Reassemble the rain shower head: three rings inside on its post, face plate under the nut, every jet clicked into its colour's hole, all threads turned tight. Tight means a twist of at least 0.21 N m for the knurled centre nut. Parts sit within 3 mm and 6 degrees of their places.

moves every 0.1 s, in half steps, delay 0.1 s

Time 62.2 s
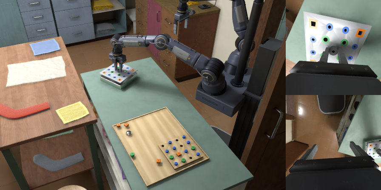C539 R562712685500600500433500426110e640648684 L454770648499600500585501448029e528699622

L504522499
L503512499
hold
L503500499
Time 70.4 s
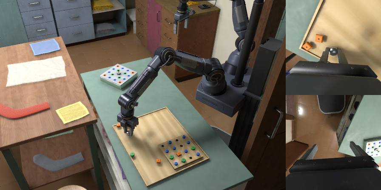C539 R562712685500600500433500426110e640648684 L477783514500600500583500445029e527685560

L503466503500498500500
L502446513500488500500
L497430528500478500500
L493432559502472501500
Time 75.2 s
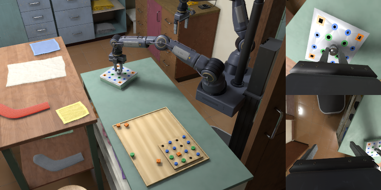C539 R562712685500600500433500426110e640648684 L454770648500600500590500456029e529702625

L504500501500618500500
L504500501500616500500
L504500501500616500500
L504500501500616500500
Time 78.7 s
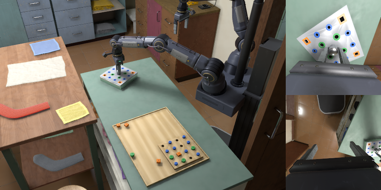C539 R562712685500600500433500426110e640648684 L454771648500600500458500591037e526699618

L504498499500384500500
L504498499500382500500
L503498499500384500500e502510511
L503498499500384500500
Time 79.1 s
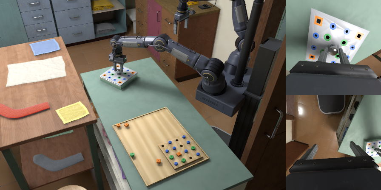C539 R562712685500600500433500426110e640648684 L454771648500600500402500519037e527699620

L504498499500386500500
L504498499500382500500
L504498499500382500500
L503498499500384500500
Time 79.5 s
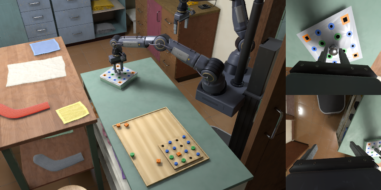C539 R562712685500600500433500426110e640648684 L454771648500600500414500449037e527699621

L502498501500386500500
L504498499500386500500
L504498499500384500500
L503496499500386500500
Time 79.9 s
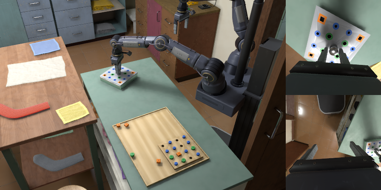C539 R562712685500600500433500426110e640648684 L454771648500600500491500400037e528700622

L503496499500384500500e501512509
L503498499500382500500
L504498499500386500500
L504498499500384500500
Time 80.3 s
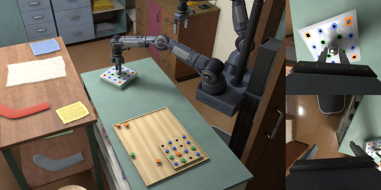C539 R562712685500600500433500426110e640648684 L454770648500600500567500426037e528701624

L504498499500382500500
L504498501500384500500
L503498499500392500500
L503498499499430502500
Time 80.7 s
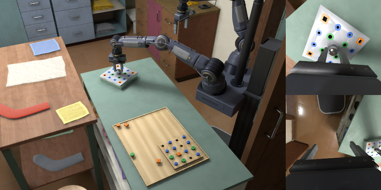C539 R562712685500600500433500426110e640648684 L454771648500600500599500489037e529702624

L503498499499474502500
hold
L503498499500500500485
hold
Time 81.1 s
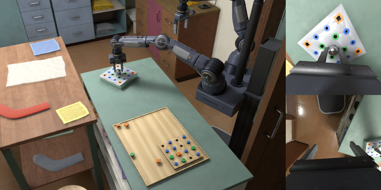C539 R562712685500600500433500426110e640648684 L454771648500600500598500521037e529702625

hold
hold
hold
hold
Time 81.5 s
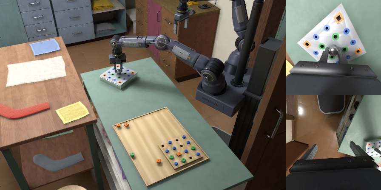C539 R562712685500600500433500426110e640648684 L454771648500600500598500521029e529702625

L503496499500508500500
L503496499500546500500
L503496499502586501500
L503498499502608501500e498502499
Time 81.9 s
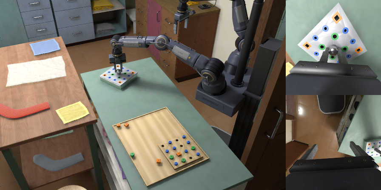C539 R562712685500600500433500426110e640648684 L454771648500600500600500499029e529702624

L503498499500614500500
L503496499499614502500
L502496501499614502500
L502496501500616500500
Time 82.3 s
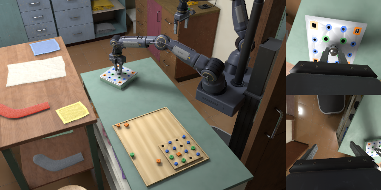C539 R562712685500600500433500426110e640648684 L454771648500600500569500427029e528701624

L502496501502614501500
L502496501502614501500
L502498501499614502500
L502498501501614503500
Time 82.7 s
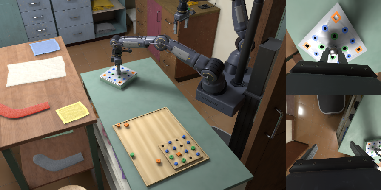C539 R562712685500600500433500426110e640648684 L454771648500600500494500400029e528700622

L502498501502614501500
L502498501500616500500e497508497
L502498501500614500500
L501498503502614501500
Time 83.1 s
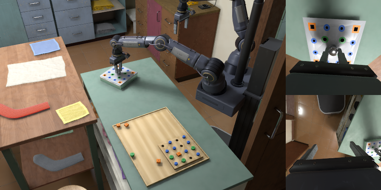C539 R562712685500600500433500426110e640648684 L454771648500600500423500437029e527700621

L501498503502614501500
L503498503502614501500
L503498503500614500500
L503498503500616500500
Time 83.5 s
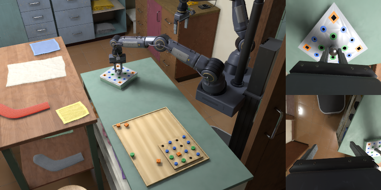C539 R562712685500600500433500426110e640648684 L454771648500600500400500503029e527699620

L503498503502616501500
L504498501503612499500
L504498501501612498500e499508497
L504498501500616500500
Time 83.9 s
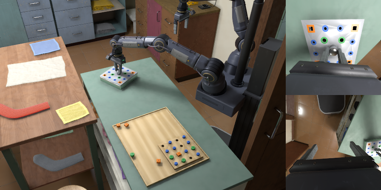C539 R562712685500600500433500426110e640648684 L454771648500600500433500575029e526699618

L504498501500608500500
L504498501500568500500
L504496501500526500500
hold
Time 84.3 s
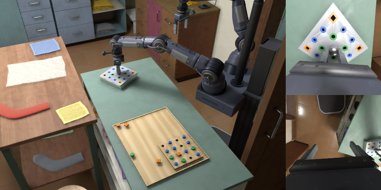C539 R562712685500600500433500426110e640648684 L454771648500600500499500600029e526700618

hold
L504496501500500500510
L504496501500500500508
hold
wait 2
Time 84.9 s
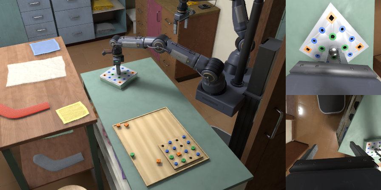C539 R562712685500600500433500426110e640648684 L454771648500600500500500600038e526700618

hold
L504500499500492500500
L504500499500454500500
L504498499500412500500
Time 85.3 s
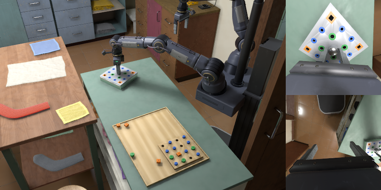C539 R562712685500600500433500426110e640648684 L454771648500600500498500600037e526700618

L503496499499390502500
L503498499499384502500
L504498499500382500500
L504498499500382500500
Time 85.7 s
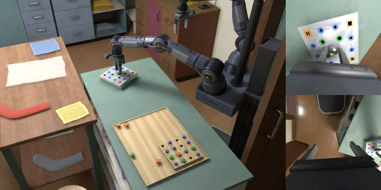C539 R562712685500600500433500426110e640648684 L454771648500600500425500567037e526699619

L504496499500384500500e504508514
L503498499500384500500
L503498499500384500500
L504498499500382500500
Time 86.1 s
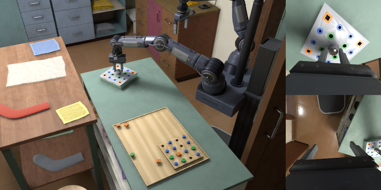C539 R562712685500600500433500426110e640648684 L454771648500600500401500490037e527700621

L504498499500386500500
L504498499500384500500
L503498499500384500500
L503498499500384500500
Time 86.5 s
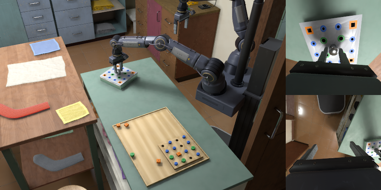C539 R562712685500600500433500426110e640648684 L454771648500600500441500419037e528700622

L503496499500384500500
L504496499500382500500
L504498501500386500500
L503500499500386500500
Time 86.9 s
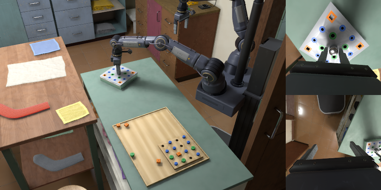C539 R562712685500600500433500426110e640648684 L454771648500600500520500402037e528701623

L503498499500382500500
L503498499500382500500e503512509
L504498501500386500500
L504498499500384500500
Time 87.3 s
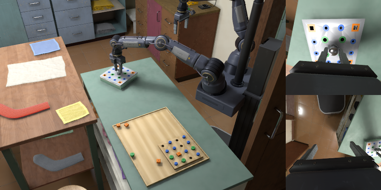C539 R562712685500600500433500426110e640648684 L454771648500600500586500449037e528702624

L504496499500384500500
L503496499500390500500
L502498501500430500500
L503498499499472502500
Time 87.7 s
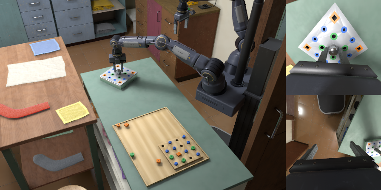C539 R562712685500600500433500426110e640648684 L454771648500600500597500525037e529703625

hold
L504498499500500500486
hold
hold
